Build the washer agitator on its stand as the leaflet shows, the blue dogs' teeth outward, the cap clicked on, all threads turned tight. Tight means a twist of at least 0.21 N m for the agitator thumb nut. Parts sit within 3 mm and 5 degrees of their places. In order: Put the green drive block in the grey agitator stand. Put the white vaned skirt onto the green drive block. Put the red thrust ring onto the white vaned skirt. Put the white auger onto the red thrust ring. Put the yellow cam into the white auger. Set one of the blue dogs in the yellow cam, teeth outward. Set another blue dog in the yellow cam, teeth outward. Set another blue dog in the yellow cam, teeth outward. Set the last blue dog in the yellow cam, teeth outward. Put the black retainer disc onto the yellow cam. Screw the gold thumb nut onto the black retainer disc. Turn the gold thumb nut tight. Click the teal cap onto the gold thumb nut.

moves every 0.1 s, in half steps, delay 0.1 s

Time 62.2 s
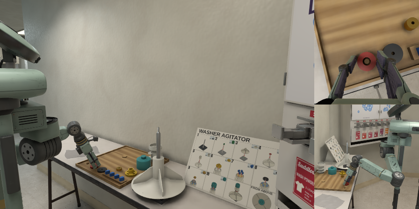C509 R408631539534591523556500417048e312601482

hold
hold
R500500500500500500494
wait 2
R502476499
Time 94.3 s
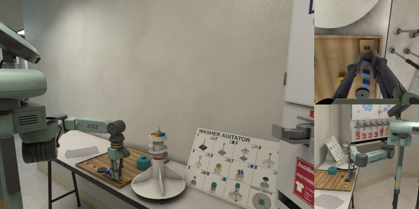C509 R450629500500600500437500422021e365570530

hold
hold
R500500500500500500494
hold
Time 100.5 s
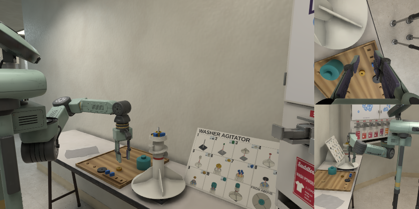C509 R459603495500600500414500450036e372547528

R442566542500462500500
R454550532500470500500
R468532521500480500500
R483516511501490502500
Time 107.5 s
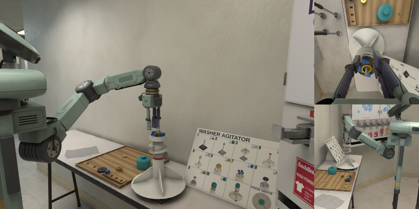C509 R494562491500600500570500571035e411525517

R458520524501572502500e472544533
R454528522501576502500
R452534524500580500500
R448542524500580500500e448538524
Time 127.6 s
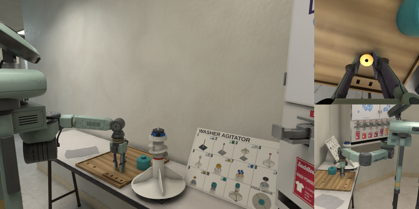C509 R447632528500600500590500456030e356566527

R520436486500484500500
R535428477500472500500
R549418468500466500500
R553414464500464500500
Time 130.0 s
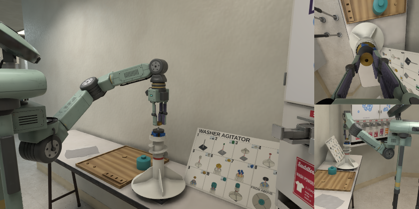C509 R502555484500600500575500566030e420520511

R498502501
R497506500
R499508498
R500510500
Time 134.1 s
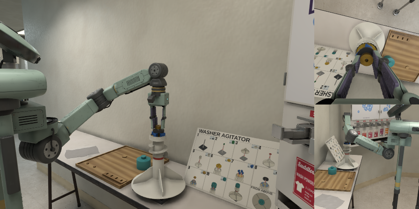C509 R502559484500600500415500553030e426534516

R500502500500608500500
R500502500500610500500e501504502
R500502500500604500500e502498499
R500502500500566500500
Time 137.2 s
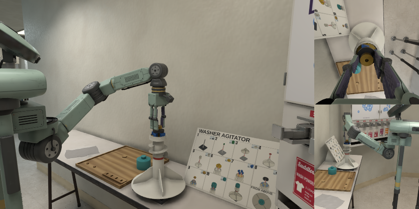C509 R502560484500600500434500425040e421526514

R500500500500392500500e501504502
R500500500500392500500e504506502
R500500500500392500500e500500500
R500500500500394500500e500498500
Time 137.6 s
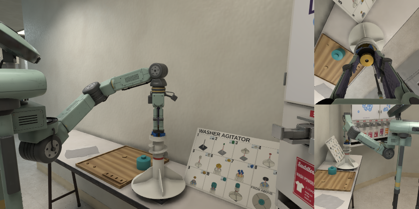C509 R502559484500600500506500400040e421526514

R500500500501392502500e499498498
R500500500500392500500e500500500
R500500500500390500500e499498498
R500500500500392500500e500500500
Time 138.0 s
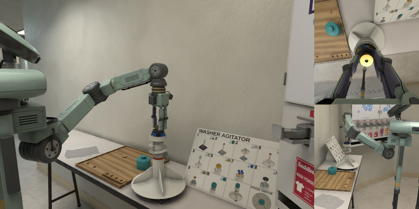C509 R502560484500600500575500434040e421526514

R500500500500394500500e500498500
R500500500500392500500e500500500
R500500500500390500500e499498498
R500500500500392500500e500500500
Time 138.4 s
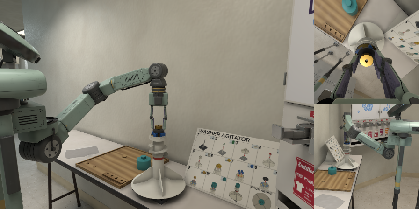C509 R502560484500600500600500505040e421526514

R500500500500392500479
R500500500500418500500
R500500500500458500500
R500500500500518500500
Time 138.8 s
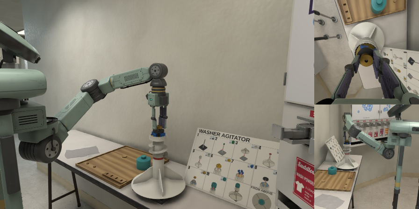C509 R502560484500600500576500564031e420523513

R501500502500574500500e516530513
R500500500500604500500
R502500499500612500500
R502500499500612500500
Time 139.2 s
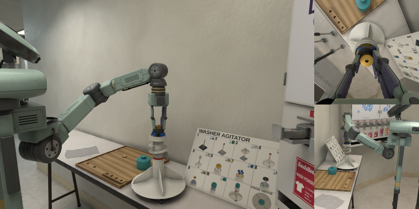C509 R502560484500600500598500519030e422527514

R502500499500614500500
R500500500500614500500
R500500500500610500500e508514504
R500500500498612501500
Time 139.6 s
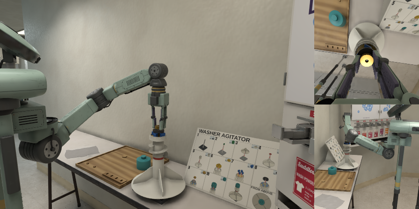C509 R502560484500600500581500441030e425534516

R500500500498612501500e499496498
R499500498500614500500
R499500498500612500500e497496500
R499500498500612500500e500502500
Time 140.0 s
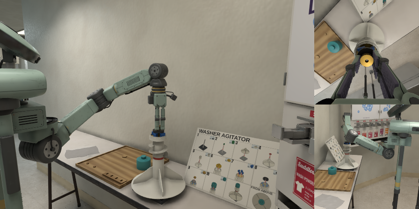C509 R502560484501600500514500401030e426535516

R499500498500612500500e504502499
R498500501500614500500e502500499
R498500501501612502500e499496498
R498500501501612502500e499496498
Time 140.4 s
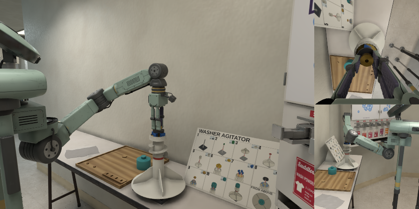C509 R502560484501600500438500422030e426535517

R498500501501612502500
R498500501500610500500e500498500
R498500501500612500500
R498500501500612500500e497496500
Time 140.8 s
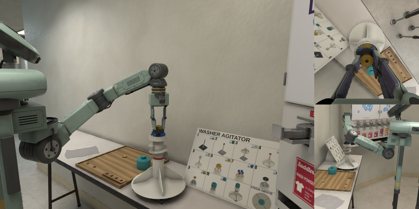C509 R502560484500600500400500491030e426535517

R498500501501610502500e499498498
R500500503500610500500e496492498
R500500503500610500500e500500500
R500500503500612500500e503502500
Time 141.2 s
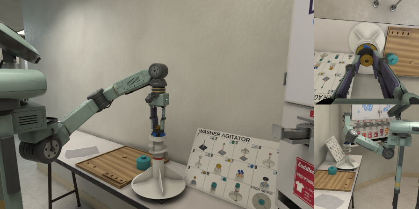C509 R502560484500600499424500565030e426535516

R500500503502612499500e500500500
R501500502502612499500
R501500502500610500500
R501500502500574500500
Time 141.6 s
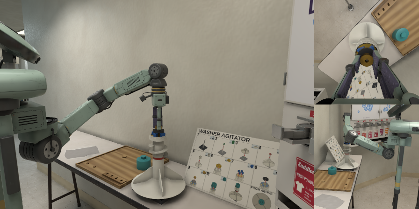C509 R502560484500600500494500600030e426536517

R501500502500534500500
hold
hold
R501500502500498500510
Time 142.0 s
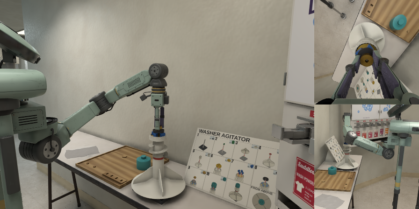C509 R502560484500600500519500598030e428539517

hold
hold
hold
R500500500500496500500
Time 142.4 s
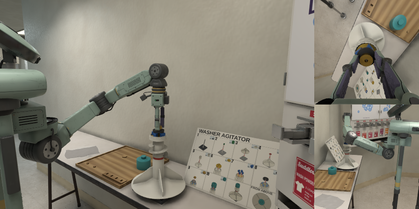C509 R502560484500600500518500598040e428539517

R500500500502464499500
R500500500502422499500
R499500498500398500500e481468495
R500500500500390500500
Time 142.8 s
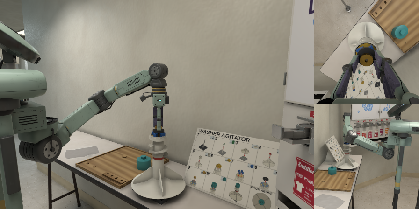C509 R502560484500600500482500598040e427537517

R500500500499390498500
R500500500499390498500
R498498501500388500500
R500498500500390500500e491478492
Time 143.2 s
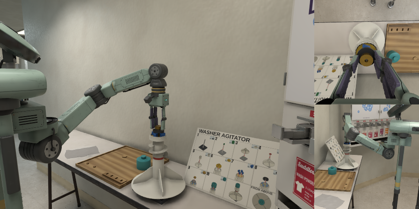C509 R502560484500600500418500557040e423530515

R500500500500390500500e493486495
R500502500500392500500e499498498
R500500500500388500500e499496498
R500500500500390500500e501502502
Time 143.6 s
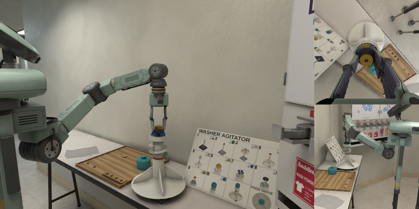C509 R502560484500600500402500481040e421526514

R500500500500388500500e497496500
R500500500500390500500e500502500
R500498500500390500500e499500498
R500500500500392500500e503508503
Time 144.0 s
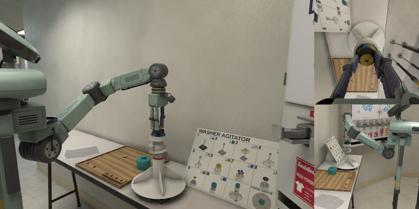C509 R502560484500600500445500416040e421526514

R500500500500390500500e497498500
R500500500500388500500e501502502
R500500500502390499500e499496498
R500500500500390500500e501502502
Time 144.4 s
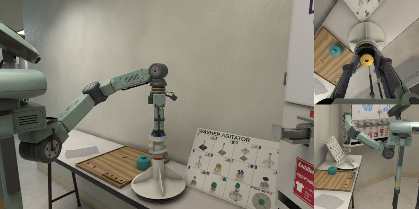C509 R502560484500600500522500402040e421526514

R500500500500392500500e497494497
R500500500500390500500e500502500
R500500500500392500500e501504502
R500500500500390500500e504504502
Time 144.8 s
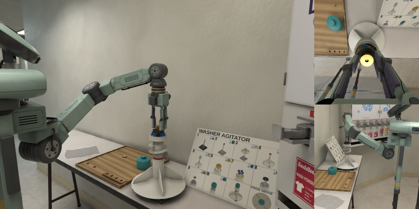C509 R502560484500600500585500447040e421526514

R500500500500390500500e500498500
R500500500500390500500e500500500
R500500500500390500500
R500500500500392500479e492482491
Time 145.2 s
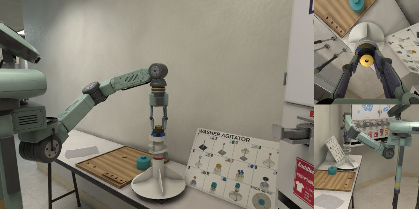C509 R502560484500600500598500522040e421526514

R500500500500418500500
R500500500500460500500
R500500500500518500500e507510505
R500500500500574500500
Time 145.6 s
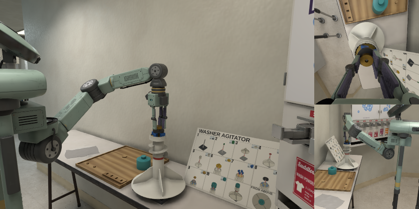C509 R502560484500600500577500564030e420523512

R500500500500604500500
R500500500500612500500
R500500500500612500500
R500500500500612500500e522538511
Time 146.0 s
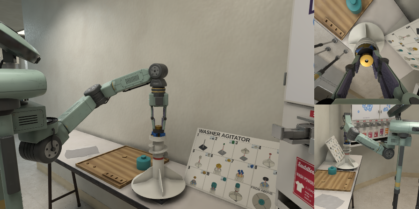C509 R502560484500600500600500497030e423529515

R500500500498612501500
R500500500498610501500e507512502
R499500498500612500500
R499500498500610500500e496494498
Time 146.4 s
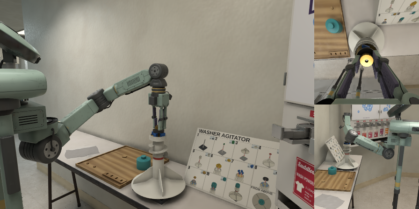C509 R502560484500600500566500425030e426535517

R499500498500610500500
R498500501500612500500e497496500
R498500501500612500500e500498500
R498500501500612500500e497494500
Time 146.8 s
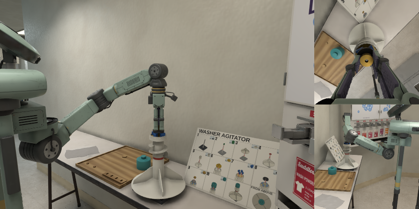C509 R502560484500600500493500400030e426535517

R498500501500614500500e500500500
R498500501501610502500e503502500
R498500501501612502500e502500499
R498500501500612500500
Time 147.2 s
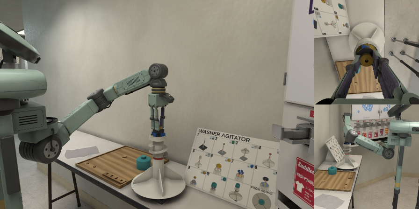C509 R502560484500600500423500437030e426535517

R498500501500612500500e502498499
R498500501500610500500e497496500
R498500501500612500500e496490498
R500500503500612500500
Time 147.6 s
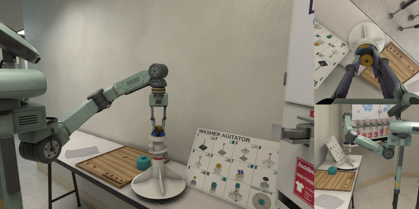C509 R502560484500600500401500512030e426535517

R500500503500610500500e500498500
R500500503500610500500e500498500
R501500502500610500500e496492498
R501500502500610500500e500502500
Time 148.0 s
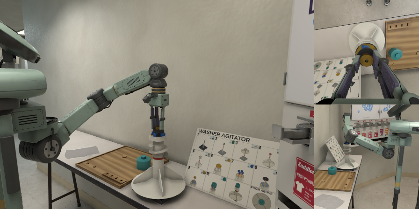C509 R502560484500600500440500580030e426535517

R501500502500612500500
R501500502500608500500
R500500500500576500500
R500500500500534500500
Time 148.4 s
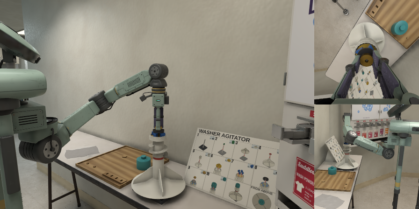C509 R502560484500600500512500599030e427537517

hold
hold
R500500500500500500510
hold
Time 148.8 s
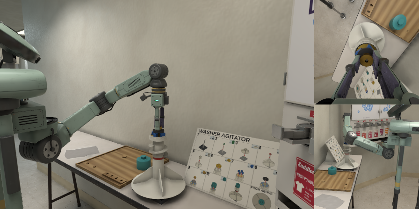C509 R502560484500600500519500598030e428539517

hold
hold
R500500500500498500500
R500500500500464500500
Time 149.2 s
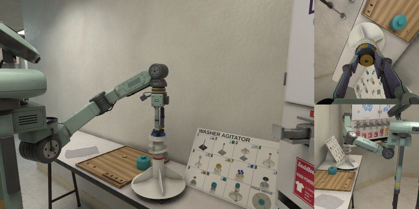C509 R502560484500600500519500598040e428539517

R500500500500422500500
R500500500500396500500e478466495
R501500502502392499500
R500498500502388499500
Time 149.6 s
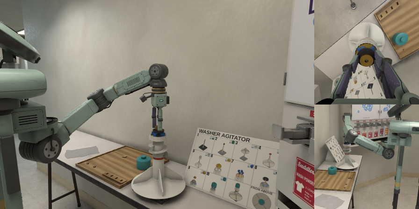C509 R502560484500600500464500593040e426535517

R500500500499392498500
R500500500499390498500
R500500500500392500500
R500498500500390500500e493488495
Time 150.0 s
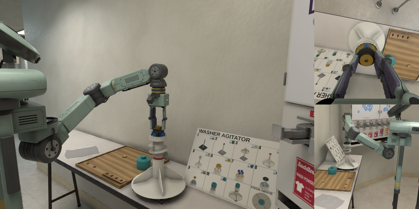C509 R502560484500600500409500540040e422528515

R501500502500388500500e498502501
R501502502500390500500e501504502
R500500500500388500500e503506503
R499498498500392500500e498500501
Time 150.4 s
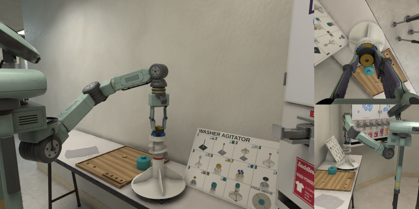C509 R502560484500600500407500462040e421526514

R500500500500392500500e498502501
R500500500500390500500e496496498
R500500500500390500500e500502500
R500500500500390500500e497496500
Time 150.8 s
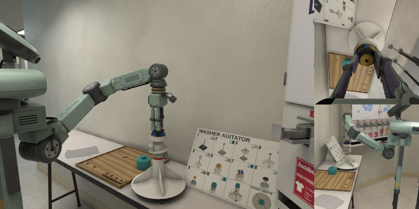C509 R502560484500600500462500408040e421526514

R500500500500390500500e501502502
R500500500500392500500e499498498
R500500500500392500500e501506502
R500500500500388500500e499498498
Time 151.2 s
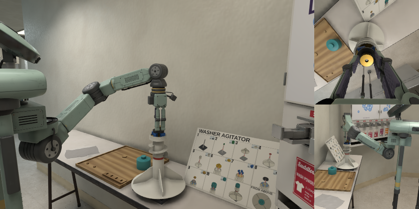C509 R502560484500600500538500408040e421526514

R500500500500388500500e501502502
R500500500500392500500e499496498
R500500500500392500500e501502502
R500500500500388500500e499494498
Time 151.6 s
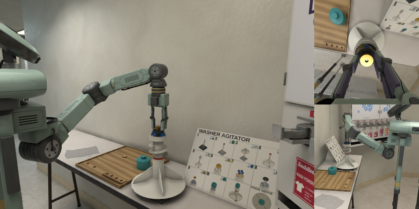C509 R502560484500600500593500463040e421526514

R500500500500390500500e503502500
R500500500500390500500
R500500500500394500479e494486492
R500498500500420500500
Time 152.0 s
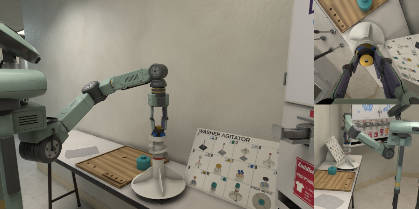C509 R502560484500600500591500541040e421525514

R500500500500460500500e500498500
R500502500500518500500
R500502500500574500500
R500502500500606500500
